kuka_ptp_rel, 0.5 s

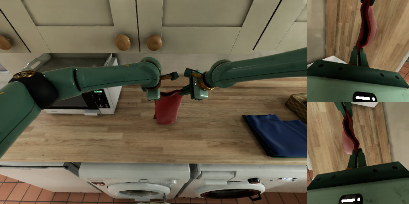R joints 111 37 -132 100 94 -24 -26, 545 -135 1190, 45 45 -78, 87 0 50, 5. L joints 83 13 -90 87 80 -84 11, 542 -15 1184, 48 -16 -86, -87 0 -49, 5. Torso joints 544. Base. Head 0 46. Camera 99 0 1583, 70 0 -72, 0 -100 0

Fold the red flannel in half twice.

R: PTP_REL {A1 -0.72, A2 1.82, A3 5.03, A4 -0.09, A5 6.03, A6 -6.51, A7 -2.93}
R: GRIP(0.0)
L: PTP_REL {A1 1.98, A2 -0.13, A3 0.92, A4 -0.37, A5 4.54, A6 -2.32, A7 -0.66}
L: GRIP(0.0)
